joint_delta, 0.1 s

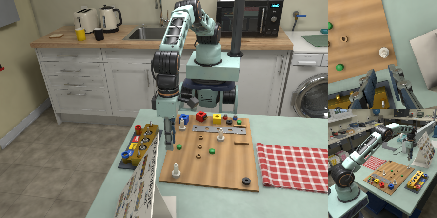R joints 9 58 14 50 -12 74 -93, 696 -44 153, 1 0 -100, 100 7 1, 28. Torso joints 419. Base. Camera 1386 148 709, -82 -25 -51, -26 96 -5

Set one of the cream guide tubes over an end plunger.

R484531499482498485512500 B500500500
